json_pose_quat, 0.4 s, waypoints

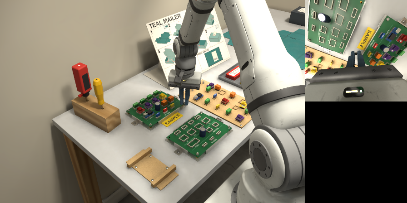R 525 -269 69, 0 -1 -100, 86 51 0, 8. Base. Camera -37 409 715, 59 -55 -59, -70 -71 -4
{"arm": {"position": [0.525, -0.269, 0.069], "rotation": [0.002, 0.492, 0.870, -0.002], "gripper": 0.008}, "base": [0.000, 0.000, 0.000]}

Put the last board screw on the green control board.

{"arm": {"position": [0.487, -0.165, 0.066], "rotation": [0.001, 0.539, 0.842, 0.001], "gripper": 0.000}}
